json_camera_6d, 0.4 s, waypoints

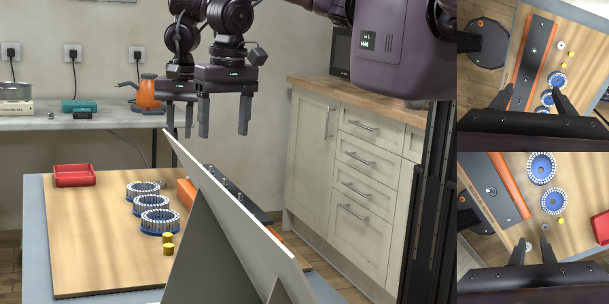R -110 -45 1303, -5 97 24, -100 -6 2, 27. L -9 -41 1080, -6 97 24, -86 8 -51, 74. Base. Camera 435, 5 -97 -25
{"right": {"position": [-0.110, -0.045, 1.303], "rotation": [-0.039, 0.242, -0.969, -0.998, -0.062, 0.025], "gripper": 0.027}, "left": {"position": [-0.009, -0.041, 1.080], "rotation": [0.509, 0.236, -0.827, -0.859, 0.077, -0.507], "gripper": 0.074}, "base": [0.000, 0.000, 0.000]}

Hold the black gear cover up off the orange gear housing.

{"right": {"position": [-0.062, -0.050, 1.283], "rotation": [-0.258, 0.225, -0.940, -0.965, -0.114, 0.237], "gripper": 0.027}, "left": {"position": [-0.005, 0.027, 1.127], "rotation": [0.319, 0.252, -0.914, -0.946, 0.030, -0.322], "gripper": 0.074}, "base": [0.000, 0.000, 0.000]}
